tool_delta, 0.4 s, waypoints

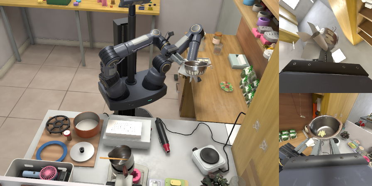R 262 770 1190, 67 34 -66, -61 -25 -75, 33. L 343 819 1216, -11 -65 -75, 71 -58 40, 2. Base. Camera 1165, 2 65 76, 100 -3 0

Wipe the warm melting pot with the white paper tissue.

R500501500500500500488 L500500500500500500503
